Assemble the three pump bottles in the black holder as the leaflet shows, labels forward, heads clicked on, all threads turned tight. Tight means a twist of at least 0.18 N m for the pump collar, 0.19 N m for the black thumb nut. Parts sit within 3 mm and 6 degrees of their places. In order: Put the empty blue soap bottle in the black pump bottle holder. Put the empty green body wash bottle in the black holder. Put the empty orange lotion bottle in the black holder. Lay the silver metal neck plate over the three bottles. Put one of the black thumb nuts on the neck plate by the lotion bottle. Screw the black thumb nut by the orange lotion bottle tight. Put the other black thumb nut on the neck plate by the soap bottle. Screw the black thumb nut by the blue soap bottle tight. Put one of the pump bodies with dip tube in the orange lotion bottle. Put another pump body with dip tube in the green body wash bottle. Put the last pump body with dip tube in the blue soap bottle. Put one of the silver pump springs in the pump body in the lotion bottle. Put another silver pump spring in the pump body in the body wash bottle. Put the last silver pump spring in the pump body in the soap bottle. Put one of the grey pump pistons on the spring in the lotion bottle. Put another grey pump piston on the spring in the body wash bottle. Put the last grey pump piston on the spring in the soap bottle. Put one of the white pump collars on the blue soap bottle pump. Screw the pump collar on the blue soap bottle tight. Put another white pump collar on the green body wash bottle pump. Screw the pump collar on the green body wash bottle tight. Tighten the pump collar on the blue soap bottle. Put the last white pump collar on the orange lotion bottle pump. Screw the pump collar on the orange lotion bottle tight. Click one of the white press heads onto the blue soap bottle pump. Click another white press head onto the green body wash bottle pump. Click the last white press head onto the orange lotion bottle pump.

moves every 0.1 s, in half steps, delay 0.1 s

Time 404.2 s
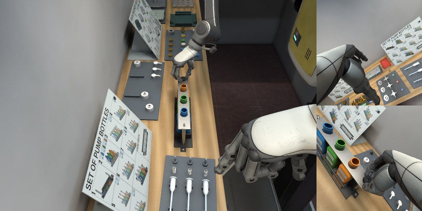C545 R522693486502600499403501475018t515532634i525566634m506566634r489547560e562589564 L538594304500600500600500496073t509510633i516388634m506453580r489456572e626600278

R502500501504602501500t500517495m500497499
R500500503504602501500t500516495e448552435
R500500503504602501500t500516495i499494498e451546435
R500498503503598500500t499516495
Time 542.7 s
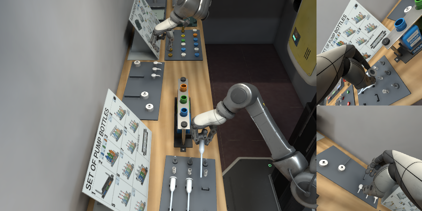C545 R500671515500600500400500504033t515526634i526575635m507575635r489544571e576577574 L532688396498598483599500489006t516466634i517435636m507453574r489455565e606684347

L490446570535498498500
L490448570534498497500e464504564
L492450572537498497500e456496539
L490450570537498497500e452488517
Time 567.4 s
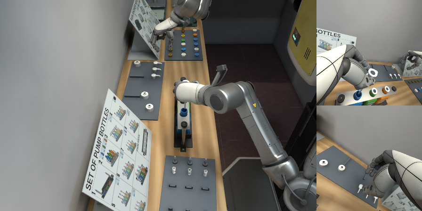C545 R500671515500600500400500504033t515526634i526575635m507575635r489544571e576577574 L520657431504555584600499495006t516467634i517436636m507452570r489454562e597676333

Lt500493498
Lt500493498
L503506500t500492498
L500522500502500501500t500492499
L500540500t500492499
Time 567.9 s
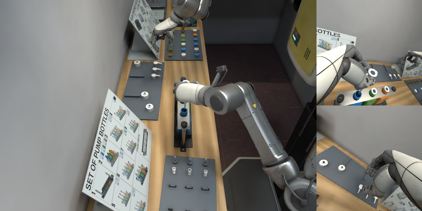C545 R500671515500600500400500504033t515526634i526575635m507575635r489544571e576577574 L520659431504555584600500495006t516467634i517436636m507452570r489454562e599677333

L501558498502498501500t500493498
L503566497t500492498
L504570498t500493498
L503570497500500500500t500493498
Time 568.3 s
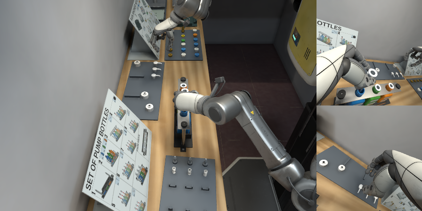C545 R500671515500600500400500504033t515526634i526575635m507575635r489544571e576577574 L519672431503554584600500496006t516467634i517436636m507452570r489454562e607680334

L501570498t500493498i501508497e521504497
L501564498t500493498e517502499
L503548497t500493498e513504503
L504530498t500492498i501507498e509504505
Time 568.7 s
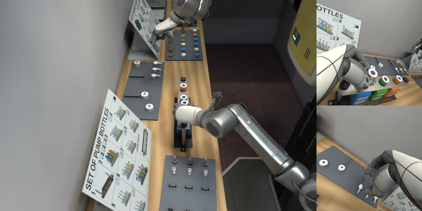C545 R500671515500600500400500504033t515526634i526575635m507575635r489544571e576577574 L519686431504554584600500495006t516467634i517437635m507452570r489454562e612680334

hold
L501500498
Lt500492498
Lt500492498i501507498
Lt500496499i500503499
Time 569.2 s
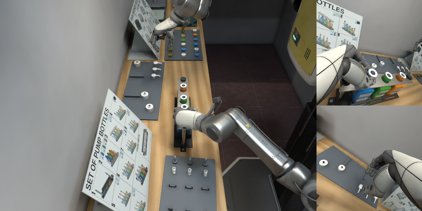C545 R500671515500600500400500504033t515526634i526575635m507575635r489544571e576577574 L519689431504554584600500496006t516467634i517437635m507452570r489454562e613681335

Lt500501500i500501500
Li500499500
Lt500501500
Li500499500
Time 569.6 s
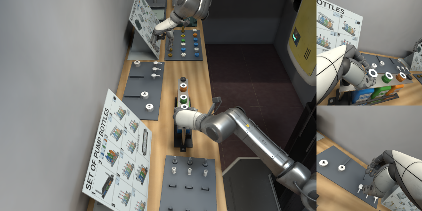C545 R500671515500600500400500504033t515526634i526575635m507575635r489544571e576577574 L519689431504554584600500496008t515469634i517436636m507452570r489454562e613681335

Lt500501500i500499500
Lt499505500i499494500m500500501
Lt499508500i499489500m500499503r500502504
Lm499499504r500501506
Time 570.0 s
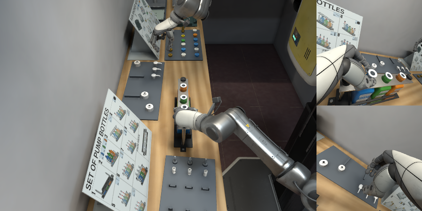C545 R500671515500600500400500504033t515526634i526575635m507575635r489544571e576577574 L519689431504554584600500496013t515472634i517432636m507452570r489454562e613681335

Lt500503500i500493500m499501507r500501506
Lr500501505
Lt500499500m500500503
Lm500500502r500501502
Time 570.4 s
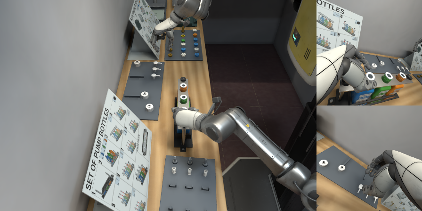C545 R500671515500600500400500504033t515526634i526575635m507575635r489544571e576577574 L519689431504554584600500496022t514476634i517423636m507453577r489456570e613681335

Lm500500502r500500501
Lr500500501
Lm500500502
hold
L504490495499500502500t501496500i500504500m500500501
L506476490494502500500t500495499i500505499
L509470477487504500500t501487497i501514497m500500497r500500498
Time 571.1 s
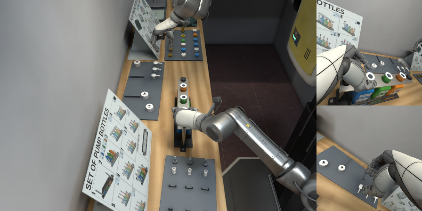C545 R500671515500600500400500504033t515526634i526575635m507575635r489544571e576577574 L520688430503555584600501496019t515474634i517424636m507453580r489457571e612680333

L516476456476506501500t500499500i499502500m500500501r500500501
L519486443469508503500t500495499i500505499m500500499r500500499
L522494440466510503500t499505501i499495501m500500502r500500501
L524504441465510504500
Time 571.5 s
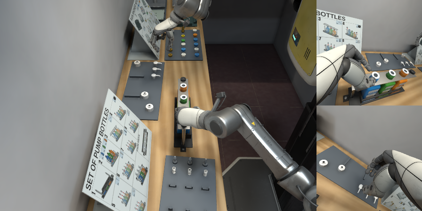C545 R500671515500600500400500504033t515526634i526575635m507575635r489544571e576577574 L523684420506570572600500491009t516468633i517431634m507453579r489457571e608673322

L524514441465510504500t499504501
L522520440465510504500
L524526441465510504500
L524534441466510506500
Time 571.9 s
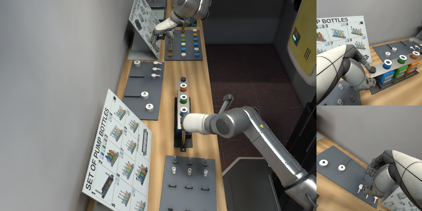C545 R500671515500600500400500504033t515526634i526575635m507575635r489544571e576577574 L527687408508584553599501485015t515471634i516428635m507453580r489457571e608667314

L524542441466510506500
L524550444466510506500
L522554443465508507500
L524560441467508508500
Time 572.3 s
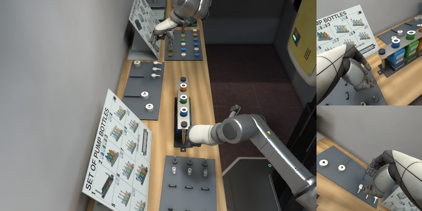C545 R500671515500600500400500504033t515526634i526575635m507575635r489544571e576577574 L532699393506596527597500477015t515472634i516428635m507453580r489457571e612660306

L525562443467508508500
L523554451469508508500
L517538465478506508500
L510524479486504504500
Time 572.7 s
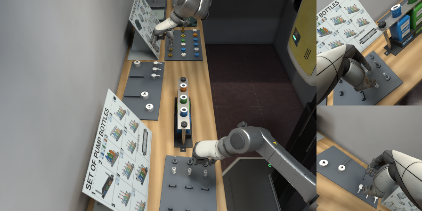C545 R500671515500600500400500504033t515526634i526575635m507575635r489544571e576577574 L536711380501600504596500471015t515472634i516428635m507453580r489457571e619660304

L504508493
hold
hold
hold
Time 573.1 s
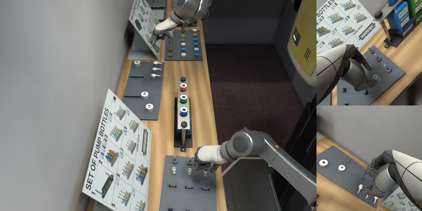C545 R500671515500600500400500504033t515526634i526575635m507575635r489544571e576577574 L537713378500600499595500470015t515472634i516428635m507453580r489457571e619660304

hold
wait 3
L503512500
L503524500e499504504
L503526500
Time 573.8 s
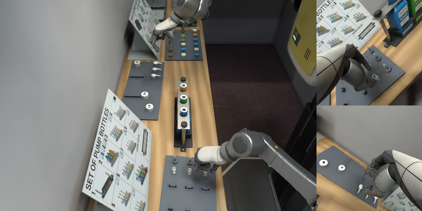C545 R500671515500600500400500504033t515526634i526575635m507575635r489544571e576577574 L537715379500600499595500470015t515472634i516428635m507453580r489457571e620660305

L501524498
L503516500
L503504500
hold
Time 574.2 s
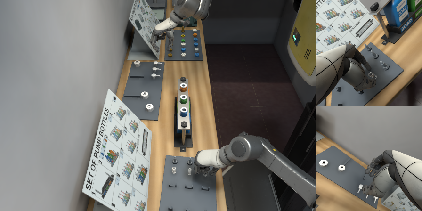C545 R500671515500600500400500504033t515526634i526575635m507575635r489544571e576577574 L537720379500600499595500470015t515472634i516428635m507453580r489457571e621661306

hold
Lt500498500
Lt501495500i500503500
hold
Lt501496500i500504500
Lt500496500i500504500
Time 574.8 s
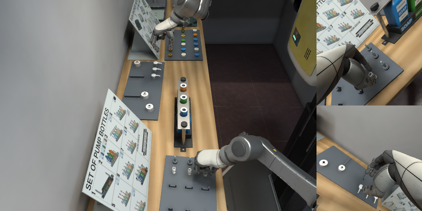C545 R500671515500600500400500504033t515526634i526575635m507575635r489544571e576577574 L537720379500600499595500470009t516467634i516431635m507453580r489457571e621661306

Li500504500
Lt500497500i500504500
Lt500497500i500504500
Lt501496500i501504500
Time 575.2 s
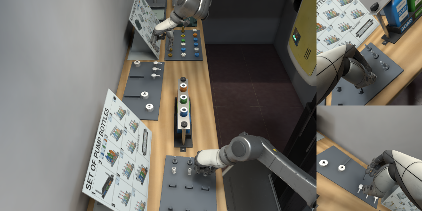C545 R500671515500600500400500504033t515526634i526575635m507575635r489544571e576577574 L537720379500600499595500470003t516464634i517435635m507453580r489457571e621661306

Li501504500
Lt500499500i500501500
Lt500495498i500505498m500500498r500500499
L501496498t501492497i501508497m500500496r500500497
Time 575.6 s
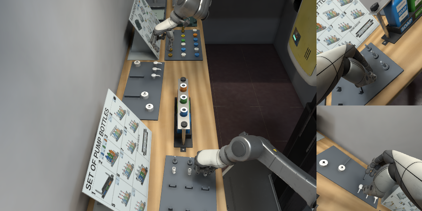C545 R500671515500600500400500504033t515526634i526575635m507575635r489544571e576577574 L537720379500600499595500470001t516462634i517437635m507453580r489457571e621661306

L501482498t500492497
L500464506t501492498m500500497r500500497
L498442527t500492498m500500497r500500497
L494428550t501492498m500500497r500500497
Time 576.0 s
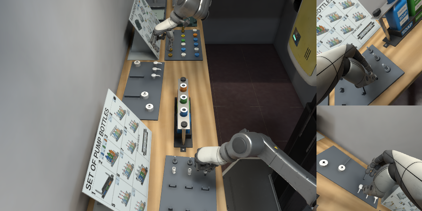C545 R500671515500600500400500504033t515526634i526575635m507575635r489544571e576577574 L537712381499600500595500470000t517461634i517438635m507453576r489457567e618661305

L490428568t501492498m500500497r500500497
L487436581500500500500t501492498m500500497r500499497
L487440586e420534563
L487442586502500501500t501492498m500500497r500499497e418528569
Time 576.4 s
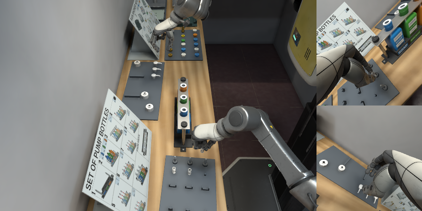C545 R500671515500600500400500504033t515526634i526575635m507575635r489544571e576577574 L534698397499600500595501470000t517461634i517438635m507452572r489456563e604667316

L488446589e417526579
L489450590t501492498m500500497r500499498
L488454592
L486458593m500499498r500498499
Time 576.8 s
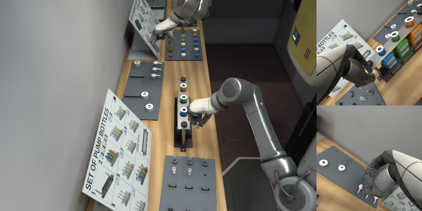C545 R500671515500600500400500504033t515526634i526575635m507575635r489544571e576577574 L531688415499600500595501470000t517461634i517438635m507452570r489455561e591672329

L486462593
L485466595e437498596
L485472598502500501500e443492596
L485478598e451490595
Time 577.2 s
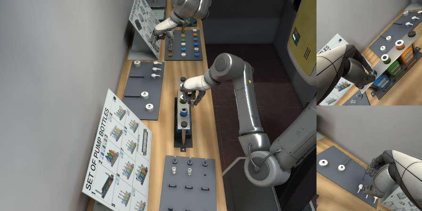C545 R500671516500600500400500504033t515526634i526575635m507575635r489544571e576577574 L527680439499600500595501470001t517461634i517438635m507451568r489453560e573673357

L485482598500500503500e455486590
L487488599e439464572
L487496596e425442552
L486506588503502503500e427438543
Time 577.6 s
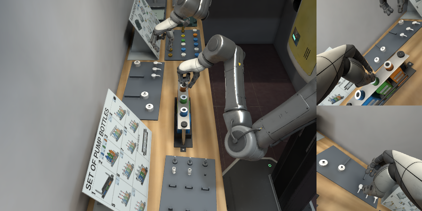C545 R500671516500600500400500504033t515526634i526575635m507575635r489544571e576577574 L523678461497600499595502470001t517461634i517438635m507451568r489453560e560665374

L490516562e459462530
L496522533503500500500e490488518
L501514511e502500507
Le500502500
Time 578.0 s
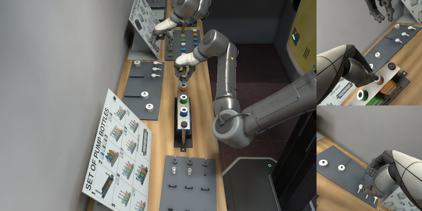C545 R500671516500600500400500504033t515526634i526575635m507575635r489544571e576577574 L522682471497600500595503470001t517461634i517438635m507451568r489453560e555661379

hold
hold
hold
hold
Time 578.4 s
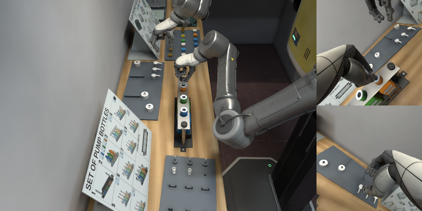C545 R500671516500600500400500504033t515526634i526575635m507575635r489544571e576577574 L522682471497600501595503470001t517461634i517438635m507451568r489453560e555661379

hold
hold
L501498496
hold
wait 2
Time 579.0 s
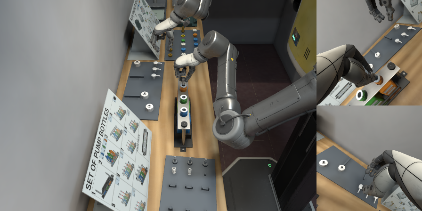C545 R500671515500600500400500504033t515526634i526575635m507575635r489544571e576577574 L522682471497600501595503470001t517461634i517438635m507451568r489453560e555661378

L504506498
L505512497500500503500
L504516495
L503516497
